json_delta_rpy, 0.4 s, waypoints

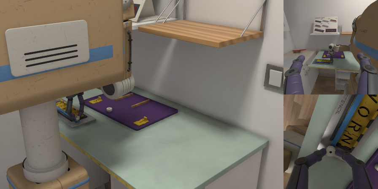R 308 -277 39, 0 0 -100, 40 -92 0, 19, tips 0 -18 146, 0 17 146. L 249 232 444, 12 -99 -7, -99 -12 2, 126, tips 0 75 146, 0 -74 147. Base. Camera -781 311 614, 70 -61 -37, -66 -75 -1

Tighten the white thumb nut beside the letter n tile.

{"right": {"position": {"x": 1.1, "y": -0.4, "z": 1.2}, "rotation": {"roll": -0.2, "pitch": 0.2, "yaw": -15.2}, "grip": 0.03, "thumb": {"thumb_x": 0.0, "thumb_y": 22.5, "thumb_z": -10.9}, "index": {"index_x": 0.0, "index_y": -31.1, "index_z": -16.0}}, "left": {"position": {"x": 0.2, "y": 0.1, "z": -0.1}, "rotation": {"roll": 0.1, "pitch": 0.0, "yaw": 0.0}}}
